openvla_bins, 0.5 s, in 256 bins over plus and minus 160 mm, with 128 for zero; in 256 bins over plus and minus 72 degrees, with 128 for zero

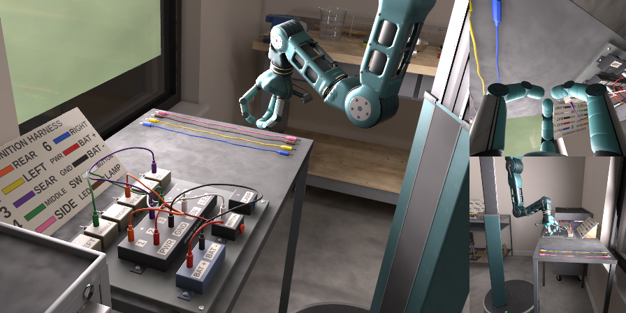R 56 -79 1220, -42 89 18, -39 0 -92, 14, tips 0 -15 136, 13 8 136, -14 8 137. Base. Camera 1397, 6 -89 -46

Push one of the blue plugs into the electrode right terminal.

159 128 181 134 98 49 24 128 128 128 128 128 128 128 128 128 128 128 128
